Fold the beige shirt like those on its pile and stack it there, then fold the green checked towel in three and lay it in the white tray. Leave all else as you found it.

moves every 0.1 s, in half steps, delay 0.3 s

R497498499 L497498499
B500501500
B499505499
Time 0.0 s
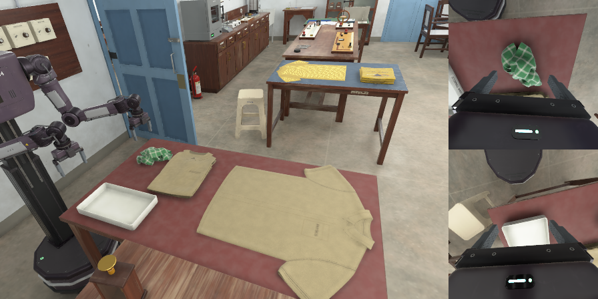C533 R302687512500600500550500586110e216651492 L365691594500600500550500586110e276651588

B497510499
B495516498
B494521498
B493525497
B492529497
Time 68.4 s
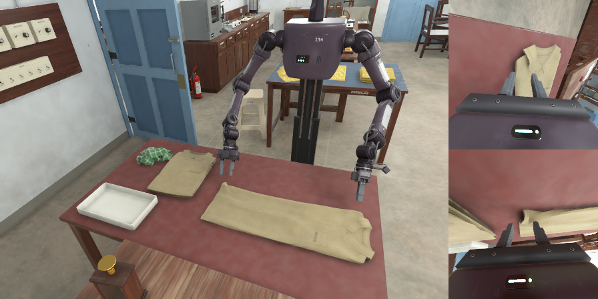C533 R487715525483578439594494467041e514640639 L633714466477578442471437427039e695639566

R503452508524500491500e486490452 L501450508524502491505
R503450508524500491500 L503450508524502491500
R502452506522500490500 L503454508522500490500e446504463
R503470503512500493500 L501472504514500493500
R503490501506500498503 L500490504506500498500
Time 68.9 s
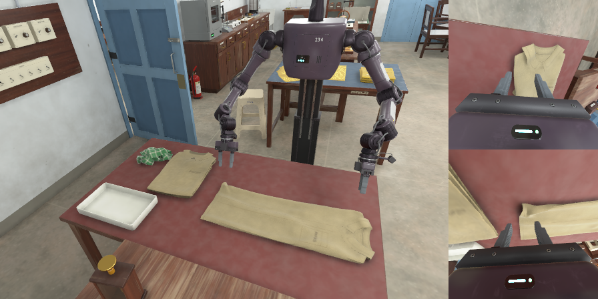C533 R487702526490590458594494465047e511638630 L634700467484590460466457416050e689638558

R503498503
L501498504
hold
hold
hold
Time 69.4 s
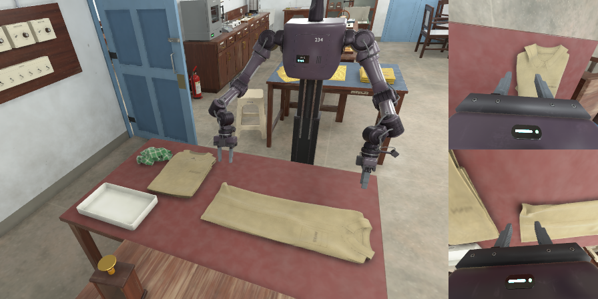C533 R487697526493594466593494464048e511638625 L634696467487594468465466413050e684638556

hold
B501500499
B506502494
B516505484
B526507474
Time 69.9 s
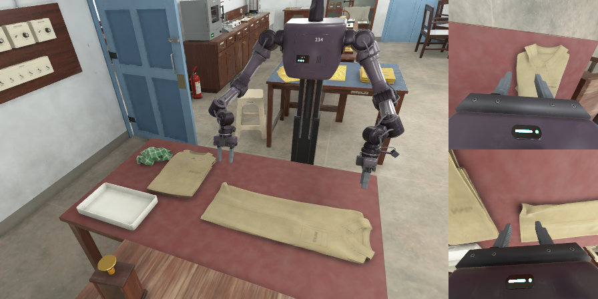C533 R487697526494594466593494464050e511638625 L634696467487594468465466413050e684638555

B535509466
B540510461
B541511459
B538510462
B532508468
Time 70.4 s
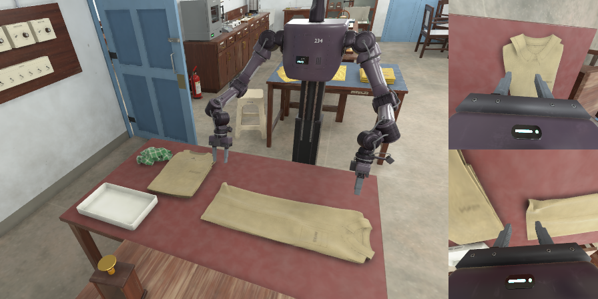C533 R477697525490594467590494456050e508637619 L617696453485594469457466416050e673638532

B523506477
B512503487
hold
hold
hold
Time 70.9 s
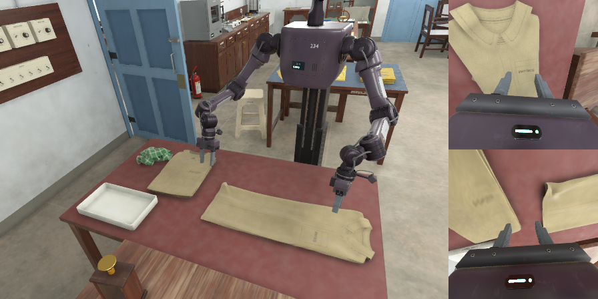C533 R463698524487594468584494446050e506638616 L593696435481594472447466422050e661639511

hold
hold
hold
hold
hold
